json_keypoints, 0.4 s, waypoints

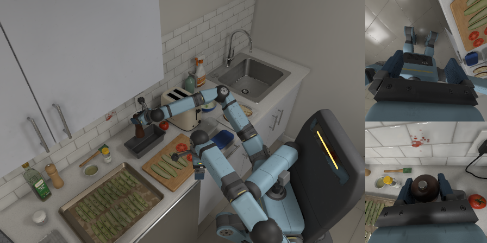R 742 -495 229, 72 -46 -51, -54 -84 0, 51. L 432 -27 358, 0 0 -100, 0 -100 0, 94. Camera 526 723 1344, -3 -72 -69, -100 5 -1
{"right": {"points": [654.9, -439.3, 290.0, 760.8, -465.2, 228.6, 722.7, -524.6, 228.4]}, "left": {"points": [431.8, -27.2, 477.6, 431.7, -84.2, 357.6, 431.6, 29.8, 357.6]}}

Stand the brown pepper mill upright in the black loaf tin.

{"right": {"points": [624.7, -428.8, 283.7, 727.6, -459.0, 222.0, 694.6, -509.9, 221.8]}, "left": {"points": [431.8, -27.1, 477.5, 431.8, -84.1, 357.5, 431.7, 29.9, 357.5]}}
